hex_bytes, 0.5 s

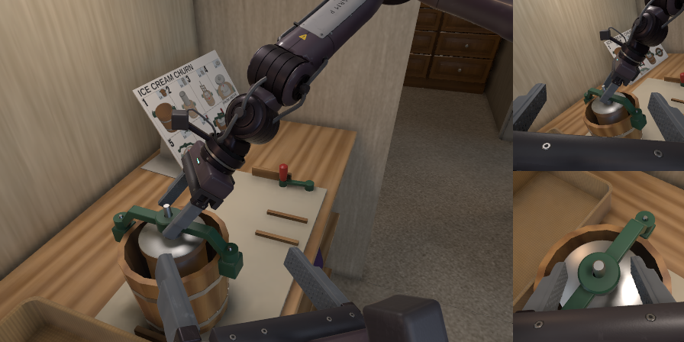R -152 382 439, -68 70 -22, -31 0 95, 68. L -21 233 199, -43 7 90, 85 36 38, 110. Camera 615, -1 56 83, 100 2 0

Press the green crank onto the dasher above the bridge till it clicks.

85A80571E8008008006247FC7FB8057FF800800000
